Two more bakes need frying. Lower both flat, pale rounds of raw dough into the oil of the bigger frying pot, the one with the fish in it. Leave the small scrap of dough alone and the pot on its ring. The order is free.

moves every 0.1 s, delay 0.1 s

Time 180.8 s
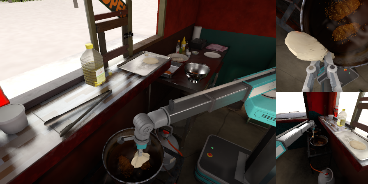C535 R503668363493600499482500598006e529620373

R500528500e500522500
R500527500e500522500
R500528500e500522500
R500527500e500522500
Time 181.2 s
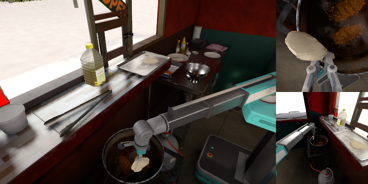C535 R503678363493600499482500598006e529631373

R500528500e500522500
R500527500e500522500
R500526500e500522500
R500524500e500522500
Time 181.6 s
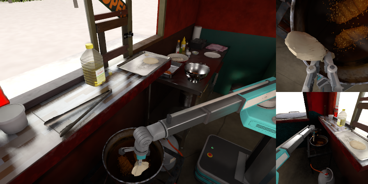C535 R503688363493600499482500598006e529641373

R500520500e501521500
R501516500e501516500
R501510500e500511500
R500506500e500507500
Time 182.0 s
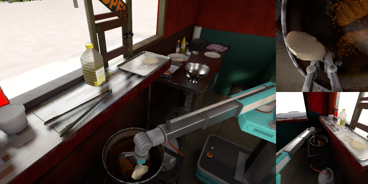C535 R503696363493600499482500598006e529648373

Re499503500
hold
hold
hold
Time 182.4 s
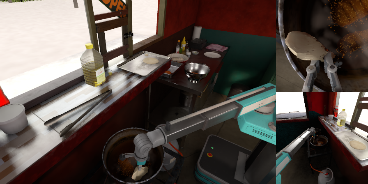C535 R503697363493600499482500598006e529648373

hold
R500503500e500503500
R500509500e500510500
R500518500e500517500
R501524500e500521500
R501528500e500523500
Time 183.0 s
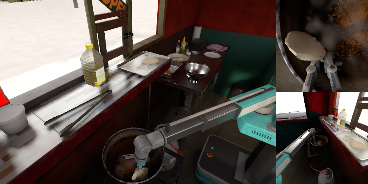C535 R503702363493600499482500598006e529655373

R500528500e499522500
R500526500e499522500
R500521501e500521500
hold
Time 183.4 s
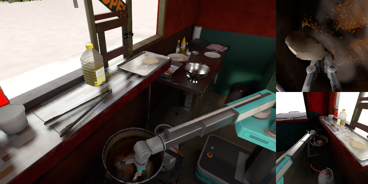C535 R503713363493600499482500598005e529665373

R500502500
hold
hold
hold
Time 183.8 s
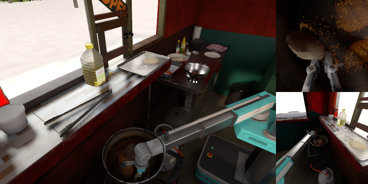C535 R503714363493600499482500598005e529665373

hold
R499500502500500502500
R498499504499500504500
R498499506498500506500
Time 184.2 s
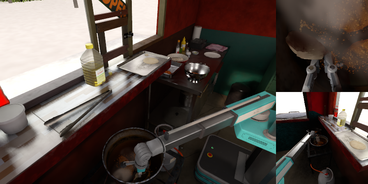C535 R502714363491600499482500598005e530665374

R497498508498500509500
R497496509498500511500
R497495510498500512539
R496495509498500512500
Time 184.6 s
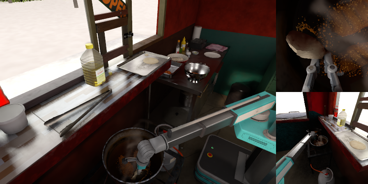C535 R501713367477597496483500598005e536665379

R496494506498500512500
R497494503499500510500
R499494500499500507500
R499496496499500505500
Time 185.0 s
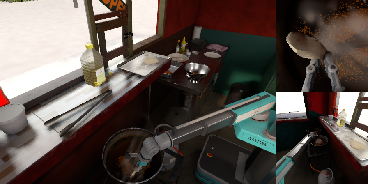C535 R500711369462592494482500598012e542666382

R499497495499500504500
R500499495
R500499497
R500500498
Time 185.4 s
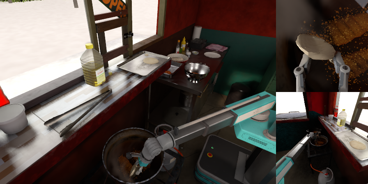C535 R499710367458591492483500598044e543666381

hold
hold
hold
hold
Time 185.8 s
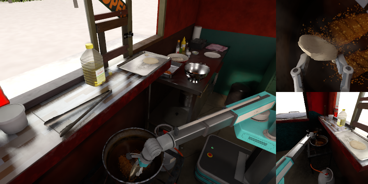C535 R499710367458591492482500598044e543666381

hold
hold
hold
hold
hold
